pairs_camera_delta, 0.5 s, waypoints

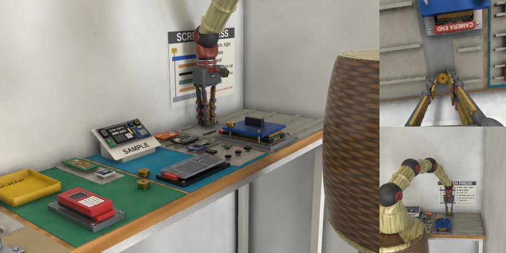R 61 -25 1459, 3 97 25, -72 19 -67, 26. Base. Camera 366, -2 -97 -25

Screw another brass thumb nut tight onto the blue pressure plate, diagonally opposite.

position x=+3 y=-68 z=-22 rotation rx=-0.2 ry=-3.4 rz=-0.9 grip=-6
